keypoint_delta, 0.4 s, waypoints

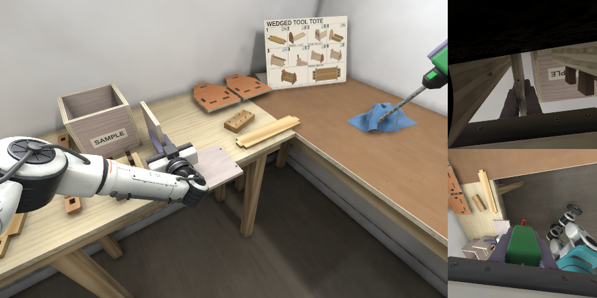R 324 118 300, -36 92 15, 27 26 -93, 42. L -214 422 522, -54 0 84, -84 -1 -54, 12. Base. Head 0 43. Camera 497, 0 68 73, 100 0 0

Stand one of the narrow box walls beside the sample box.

R500499500503503490497497509 L502500497482500489518500512 B500500500 E501500
